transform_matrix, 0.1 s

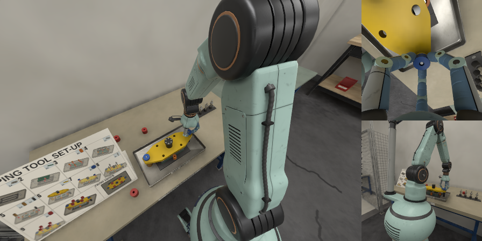R 352 -106 102, 1 0 -100, 50 -86 1, 25, tips 0 -20 146, 17 10 146, -17 11 146. Base. Camera 35 166 694, 53 -37 -77, -57 -82 0
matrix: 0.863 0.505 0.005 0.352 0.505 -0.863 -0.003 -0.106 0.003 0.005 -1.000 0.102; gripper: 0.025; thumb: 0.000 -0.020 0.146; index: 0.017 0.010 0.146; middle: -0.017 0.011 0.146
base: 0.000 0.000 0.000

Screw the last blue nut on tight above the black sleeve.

matrix: 0.998 0.060 0.006 0.350 0.060 -0.998 -0.002 -0.106 0.006 0.002 -1.000 0.102; gripper: 0.010; thumb: 0.000 -0.007 0.140; index: -0.002 0.000 0.136; middle: 0.000 -0.002 0.136
